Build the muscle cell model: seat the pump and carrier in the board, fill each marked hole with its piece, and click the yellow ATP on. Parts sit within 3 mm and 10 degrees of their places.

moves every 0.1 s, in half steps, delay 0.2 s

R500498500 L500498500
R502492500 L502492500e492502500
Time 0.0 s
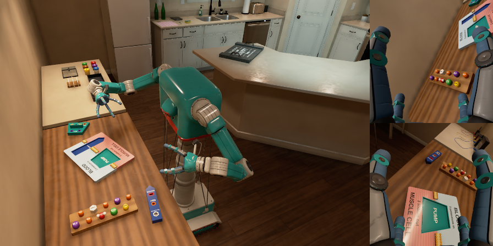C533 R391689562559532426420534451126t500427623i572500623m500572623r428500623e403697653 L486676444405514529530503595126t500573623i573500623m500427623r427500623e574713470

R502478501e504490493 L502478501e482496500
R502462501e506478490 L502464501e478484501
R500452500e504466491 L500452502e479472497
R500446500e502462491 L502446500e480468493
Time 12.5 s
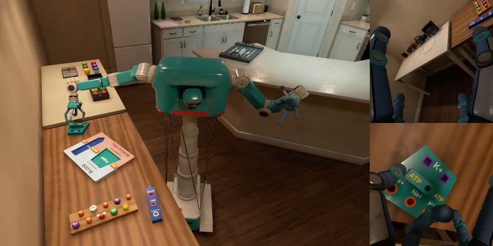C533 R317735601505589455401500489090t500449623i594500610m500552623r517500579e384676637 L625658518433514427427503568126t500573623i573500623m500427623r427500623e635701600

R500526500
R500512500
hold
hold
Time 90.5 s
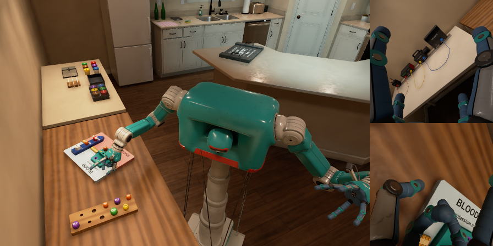C533 R402734478458581458427498569030t500478623i594500610m500522623r517500579e456704562 L624658379409514461461503592126t500573623i573500623m500427623r427500623e667701450

R528498404500464498500e452504440
R527498409500466498500
R522498424501472498500
R517498442501478498500
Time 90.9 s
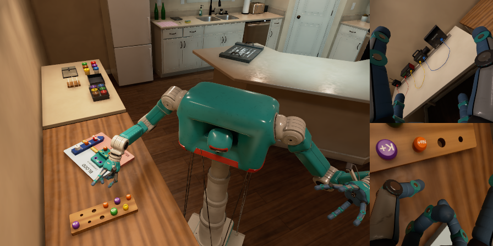C533 R407734459471582450412499548030t500478623i594500610m500522623r517500579e447704552 L624658379409514461461503592126t500573623i573500623m500427623r427500623e667701450

R509498469500486498500
hold
hold
hold
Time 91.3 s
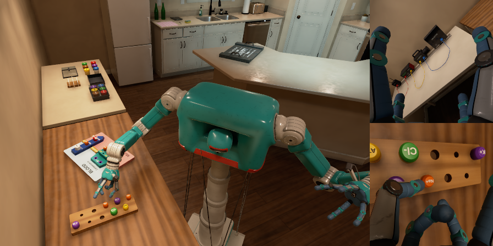C533 R411734446481582446405500532030t500478623i594500610m500522623r517500579e441704542 L624658379409514461461503592126t500573623i573500623m500427623r427500623e667701450

R499506494
R497516486500502500500
R495524481
R493528481
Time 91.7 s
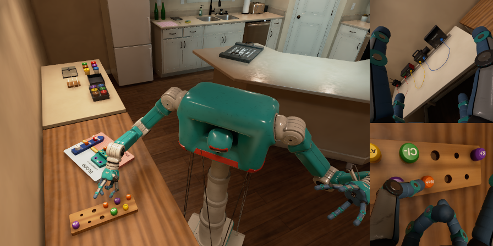C533 R411736445481582446406500533030t500478623i594500610m500522623r517500579e442705541 L624658379409514461461503592126t500573623i573500623m500427623r427500623e667701450

R495532487
R498532492
R499526496
R500518498
